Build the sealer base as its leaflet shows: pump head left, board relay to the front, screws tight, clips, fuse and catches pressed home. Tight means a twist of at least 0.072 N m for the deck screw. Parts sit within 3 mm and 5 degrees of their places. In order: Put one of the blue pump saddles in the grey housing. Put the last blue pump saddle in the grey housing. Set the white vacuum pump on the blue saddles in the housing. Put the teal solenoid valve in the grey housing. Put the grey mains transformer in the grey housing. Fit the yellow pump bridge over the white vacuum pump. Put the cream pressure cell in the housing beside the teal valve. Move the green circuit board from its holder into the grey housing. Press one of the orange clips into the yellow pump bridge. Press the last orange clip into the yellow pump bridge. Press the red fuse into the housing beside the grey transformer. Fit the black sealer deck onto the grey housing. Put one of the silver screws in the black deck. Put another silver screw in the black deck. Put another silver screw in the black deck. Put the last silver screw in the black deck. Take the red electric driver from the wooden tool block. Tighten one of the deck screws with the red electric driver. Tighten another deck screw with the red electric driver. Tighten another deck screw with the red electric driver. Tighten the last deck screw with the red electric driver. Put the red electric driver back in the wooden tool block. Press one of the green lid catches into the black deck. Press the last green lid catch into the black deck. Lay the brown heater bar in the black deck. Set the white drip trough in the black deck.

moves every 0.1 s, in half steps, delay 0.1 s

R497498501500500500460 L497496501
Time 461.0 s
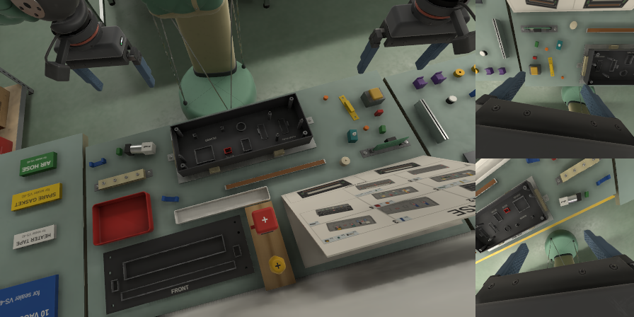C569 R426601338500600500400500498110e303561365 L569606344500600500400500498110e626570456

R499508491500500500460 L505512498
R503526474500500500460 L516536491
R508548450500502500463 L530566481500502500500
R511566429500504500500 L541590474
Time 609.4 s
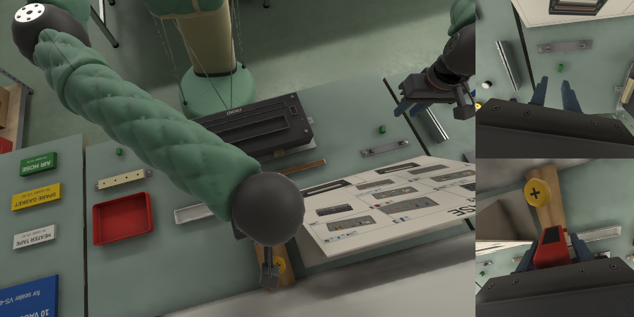C569 R500625265500600500403500475060e402573347 L595641336500600500400500506028e627577459

R497496501500500500460
R497496501500500500460
R497496503500500500460
R496496505500500500490
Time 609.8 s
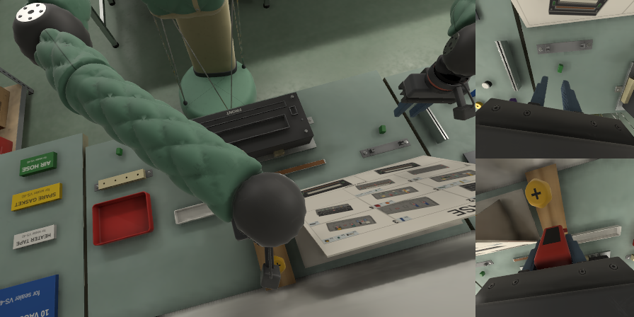C569 R501625265500600500403500475042e402573347 L595641336500600500400500506028e627576458

R497494503500500500490
R497476503500500500490
R497450503
R497412503
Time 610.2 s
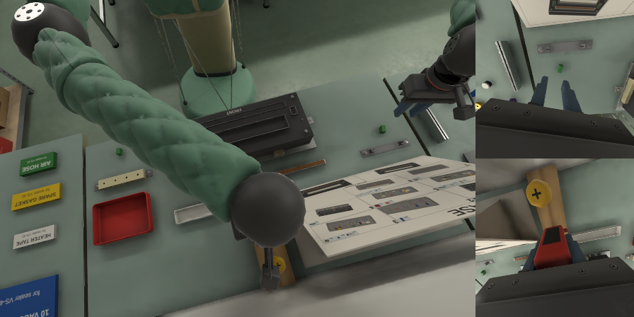C569 R500623265501600500403500475042e402573347 L595641336500600500400500506028e627577458

R498390512
R496404552
R494440593
R493472619
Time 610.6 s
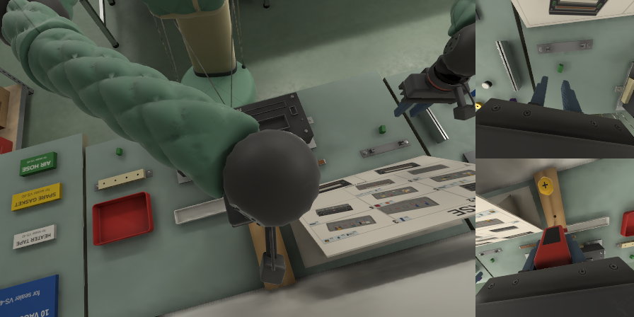C569 R500604272500600499403500475042e400563348 L595641336500600500400500506028e627577458

R499486632502500501500
R526492628
R559494619
R584496609
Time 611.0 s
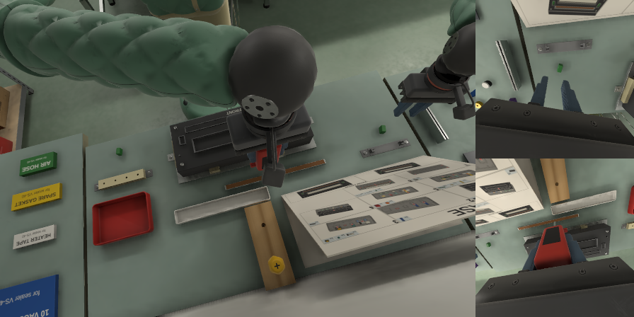C569 R503602298500600499403500475042e386560347 L595641336500600500400500506028e627577459

R594498604
R594498600e588500515
R590498597e591500518
R568508576e573508516
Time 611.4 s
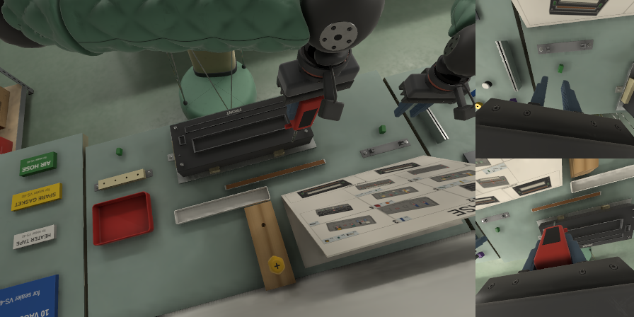C569 R523602319499600500403499475042e398558349 L595642336500600500400500506028e627576458

R544520550
R518516521
hold
hold
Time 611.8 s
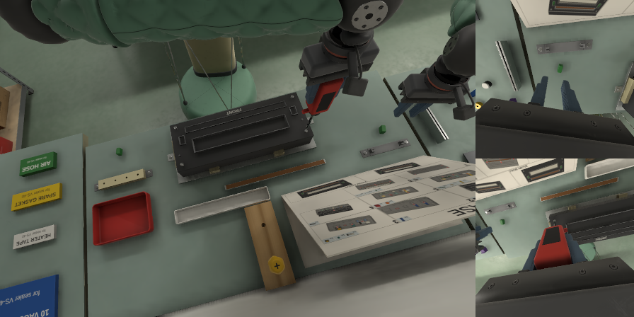C569 R532606328500600500403499475042e407559351 L595641336500600500400500507028e627576458

R497494503
hold
hold
R499502502501500498500
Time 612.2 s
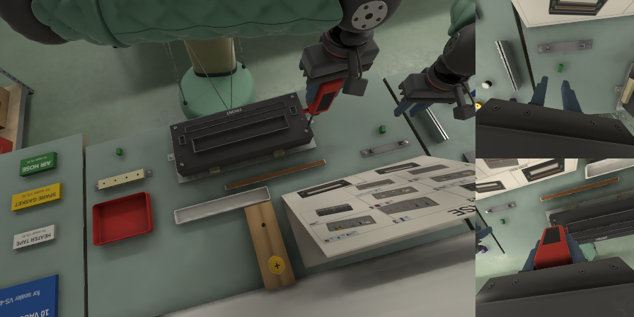C569 R532606328500600500403500475042e407559351 L595641336500600500400500506028e627576458

R497510501
R497512501
R497508501
R499506504
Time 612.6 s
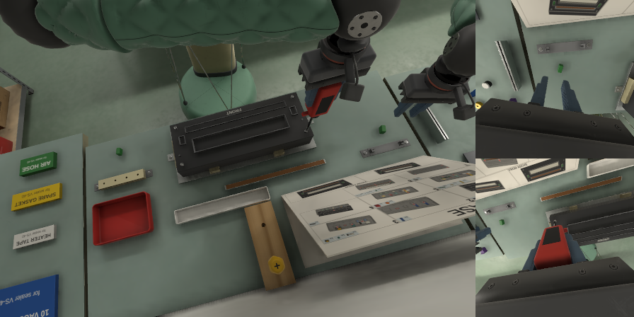C569 R532609328500600500403500475042e406561350 L595641336500600500400500506028e627576458

R499508504
R499508504
R499510502
R499512502
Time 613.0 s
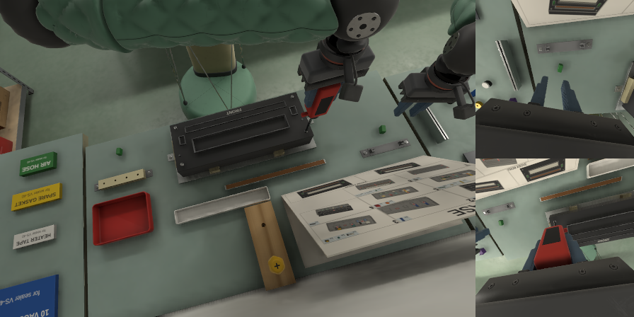C569 R532610328500600499403500475042e407561350 L595641336500600500400500506028e627576458

hold
hold
hold
hold
